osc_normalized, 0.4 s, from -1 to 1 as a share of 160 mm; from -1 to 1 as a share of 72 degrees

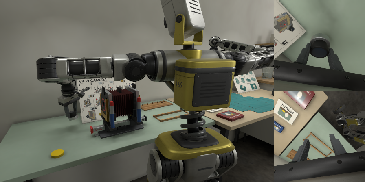R 300 -320 292, 0 0 -100, -94 34 0, 54. L 383 529 101, 18 0 -98, -74 66 -14, 44. Base. Camera -550 344 450, 95 -21 -24, -22 -98 -1

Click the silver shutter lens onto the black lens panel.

[0.000, 0.000, 0.000, 0.000, 0.000, 0.000, 0.02, -0.302, -0.201, 0.192, -0.333, 0.133, 0.238, 0.37, 0.000, 0.000, 0.000]
